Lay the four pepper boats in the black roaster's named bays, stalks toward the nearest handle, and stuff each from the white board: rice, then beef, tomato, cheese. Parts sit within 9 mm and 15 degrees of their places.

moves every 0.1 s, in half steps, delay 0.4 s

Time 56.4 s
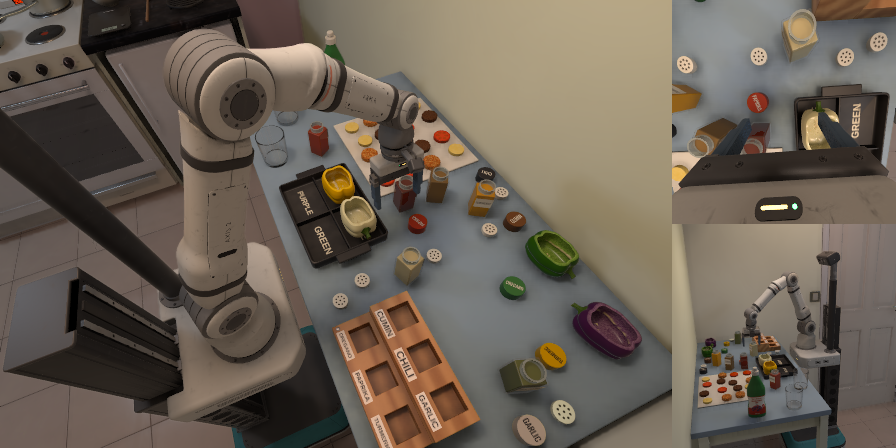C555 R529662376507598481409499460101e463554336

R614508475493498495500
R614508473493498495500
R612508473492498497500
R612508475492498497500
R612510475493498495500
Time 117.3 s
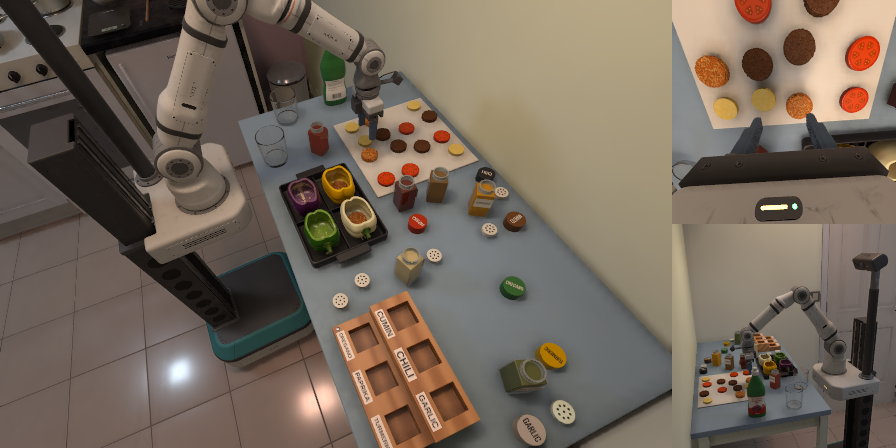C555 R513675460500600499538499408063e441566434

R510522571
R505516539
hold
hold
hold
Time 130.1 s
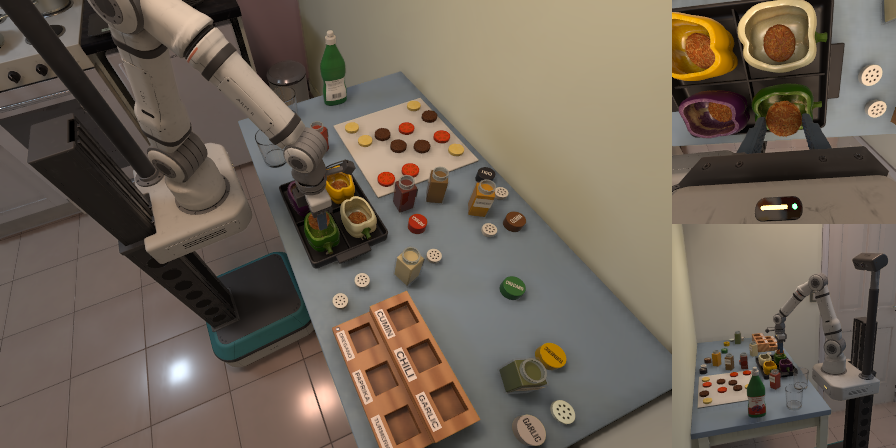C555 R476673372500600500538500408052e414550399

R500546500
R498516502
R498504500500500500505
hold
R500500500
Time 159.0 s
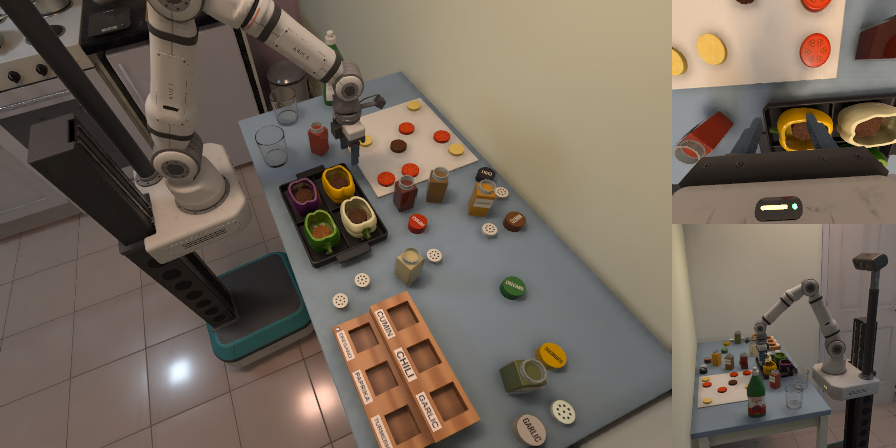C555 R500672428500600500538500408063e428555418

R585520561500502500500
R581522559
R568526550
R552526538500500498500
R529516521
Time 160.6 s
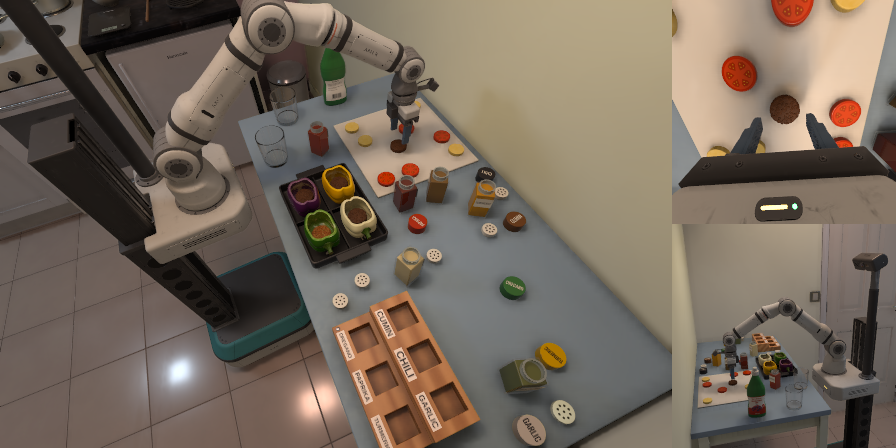C555 R538682456500600500537500407063e458580433

R498522498500500498496
R500508500
R500500500500500500497
R500500500
R500500500
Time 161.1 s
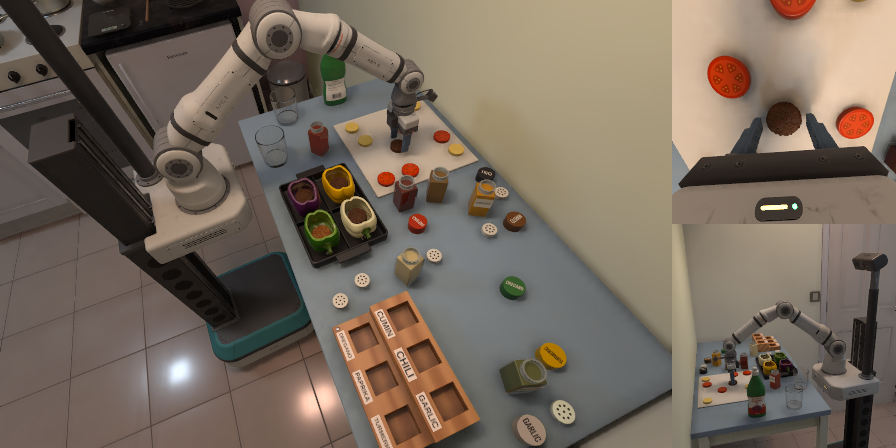C555 R538691456500600500537500407060e462584433

R500500500500500500497
hold
hold
R500498500500500500497
hold
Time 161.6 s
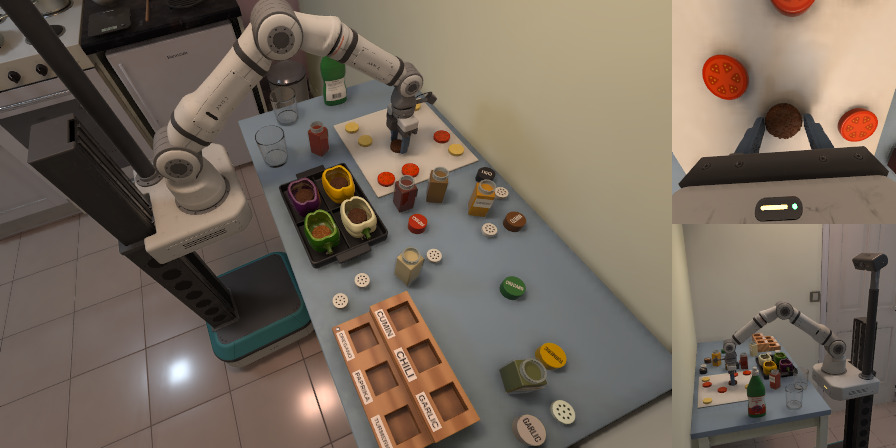C555 R538693455500600500537500407056e462585433

hold
hold
R500500500
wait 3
R500474500
R497450495
R480440474
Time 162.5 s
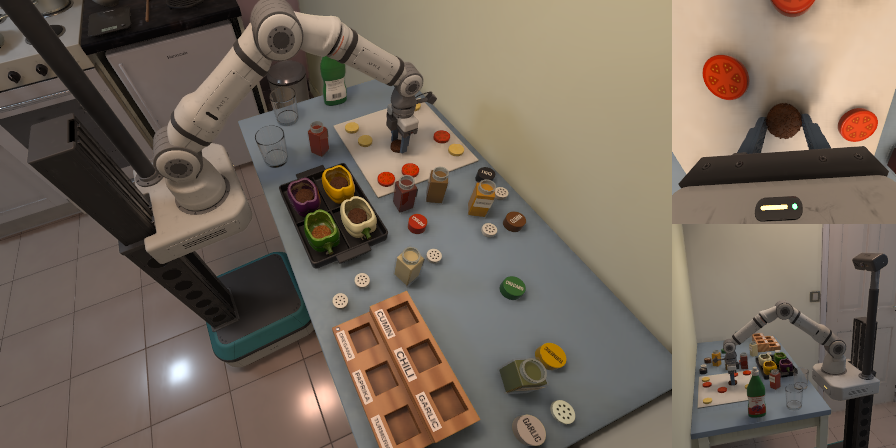C555 R538693456500600500537500407051e462585434

R460450448
R447458430
R441464421
R437466418
R437466416
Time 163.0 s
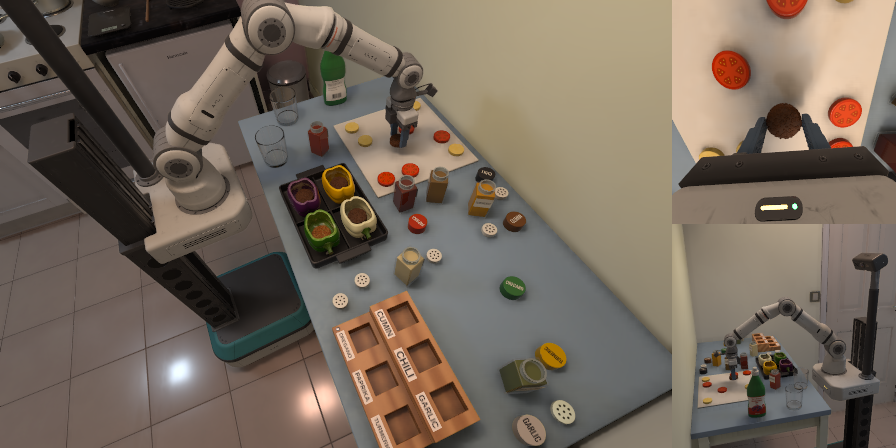C555 R536684452500600500537500407051e459580432

R437468416
R437470416
R436476416
R436482416
R436492414
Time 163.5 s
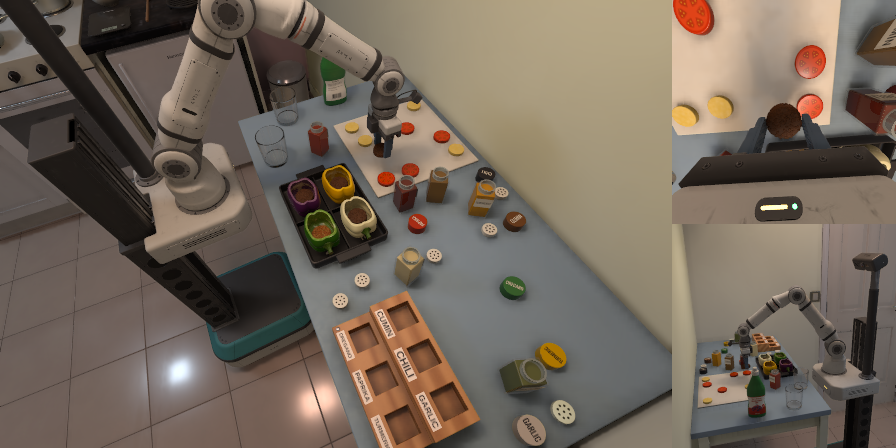C555 R521674432500600500537500407051e445565421

R436498414
R434500413
R436502414
R434504413
R436504414
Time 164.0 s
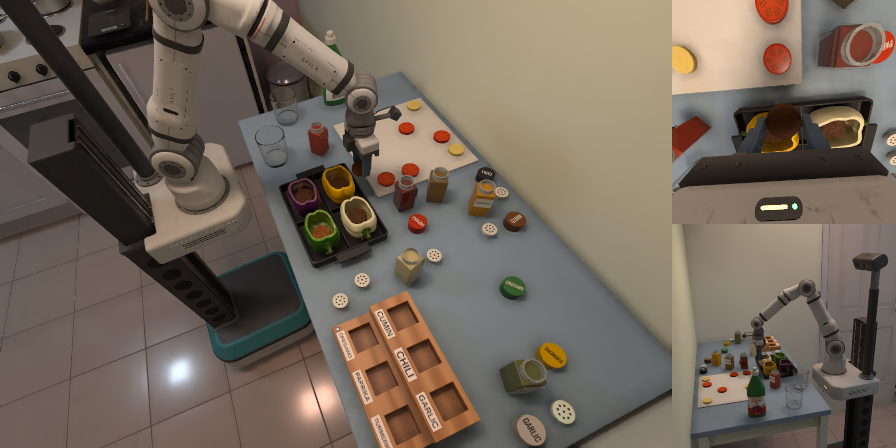C555 R504670409500600500537500407051e430556411

R436506414
R437512416
R446518428
R457520442
R477514468
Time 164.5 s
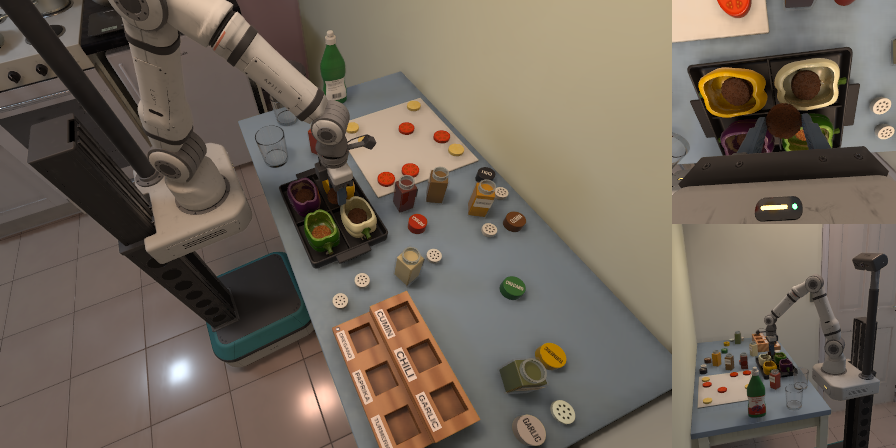C555 R487671387500600500537500407051e419552404

R492506488
R500500500500500500500
hold
hold
R500532498
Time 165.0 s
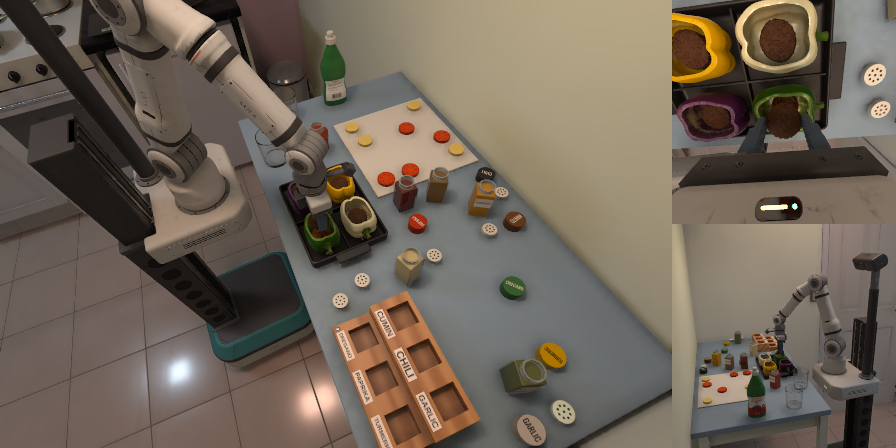C555 R476675372500600500537500407051e415551399

R500564498
R500564498
R500540500
R498516502
R500504500500502500505
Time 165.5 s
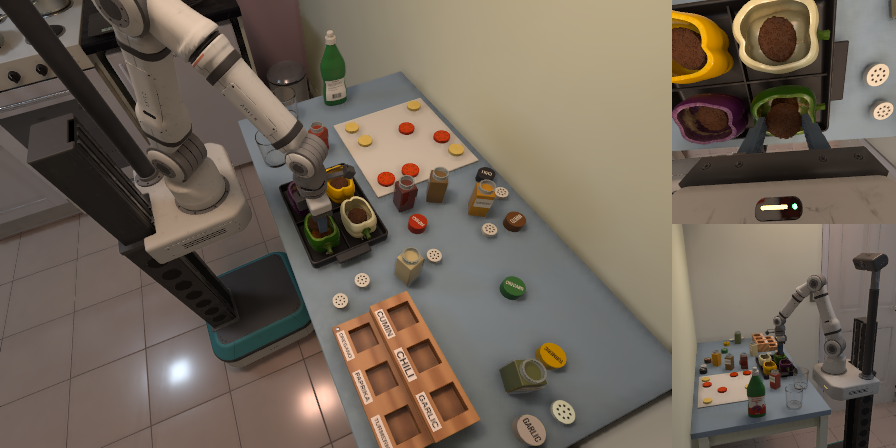C555 R476679372500600500537500407051e416551398

hold
R500500500500500500500
hold
R500500500
hold
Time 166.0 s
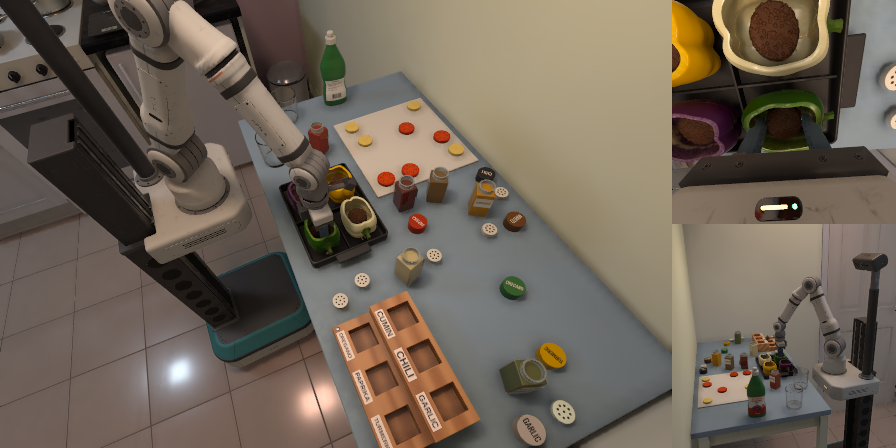C555 R476686372500600500536500407055e423554395

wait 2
R500480500
R500462500
R500452500
R501454504
R519460530500500498500
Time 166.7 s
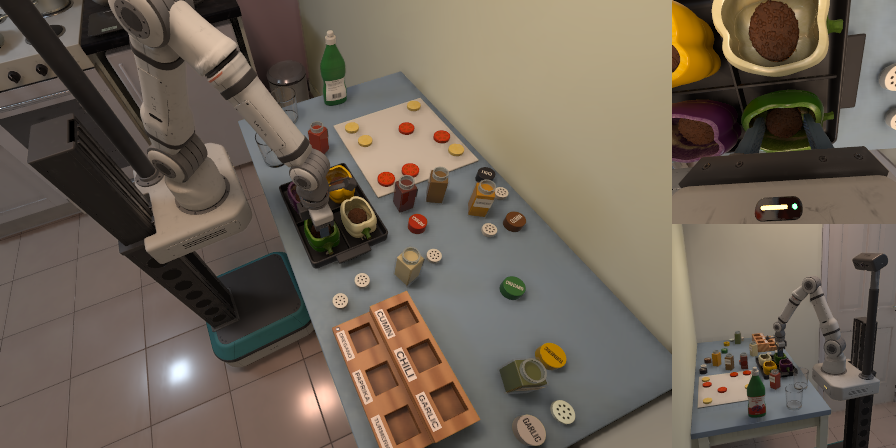C555 R476686372500600500537500407056e423554395

R538468561
R552480584500500498500
R561490592501500496500
R565494593503500496500
R567494593503500496507
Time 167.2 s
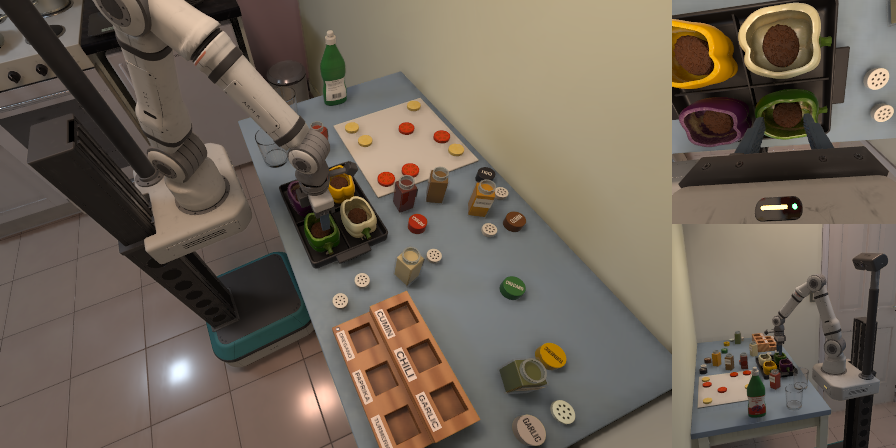C555 R479675376501600500537500407056e416551399

R571496592503500496500
R574498590503500496500
R576500588503500496500
R577502584503500494500
R579504583
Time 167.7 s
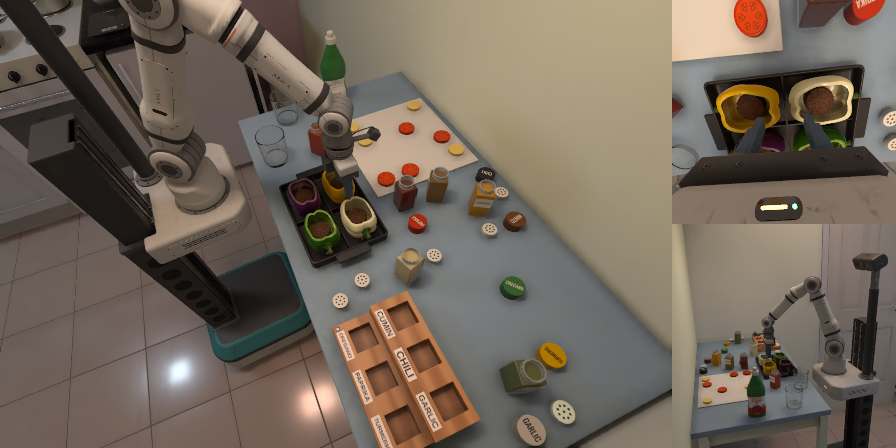C555 R497672402504600501537500407062e424553408

R581506581503500494500
R584508580
R586508576503500496500
R589508572503500494500
R589510570
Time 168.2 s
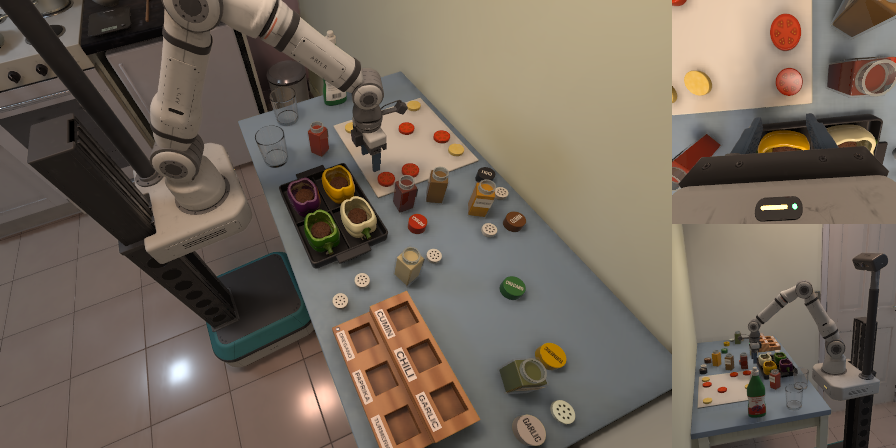C555 R515673422506600502537500407063e434558414

R592510569501500494500
R594510567
R595510563503498496500
R595510561503498494500
R598512558
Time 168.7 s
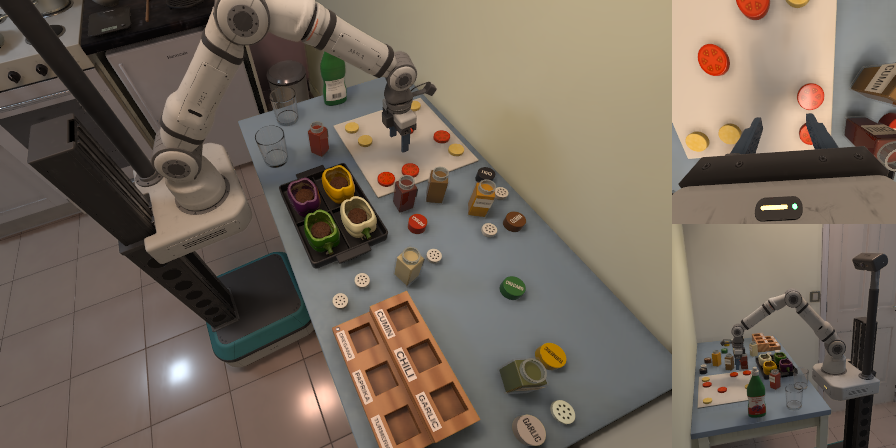C555 R537675441509599504536500407063e450570423

R596514555501500494500
R585520545
R567522534
R538514517
hold
